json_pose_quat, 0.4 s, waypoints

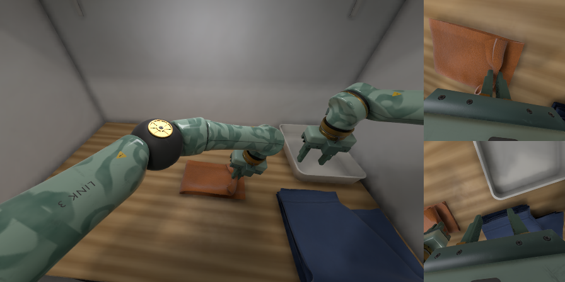R 540 -290 934, 9 0 -100, -10 -99 -1, 55. L 530 -57 834, 9 30 -95, -1 -95 -30, 8. Base. Head 5 41. Camera 180 6 1308, 75 6 -66, 8 -100 0
{"right": {"position": [0.540, -0.290, 0.934], "rotation": [0.001, -0.998, 0.052, -0.046], "gripper": 0.055}, "left": {"position": [0.530, -0.057, 0.834], "rotation": [0.150, -0.988, 0.010, -0.045], "gripper": 0.008}, "base": [0.000, 0.000, 0.000], "head": [0.079, 0.721]}

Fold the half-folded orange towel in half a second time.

{"right": {"position": [0.540, -0.289, 0.934]}, "left": {"position": [0.530, -0.061, 0.827], "rotation": [0.155, -0.987, 0.015, -0.045], "gripper": 0.004}}
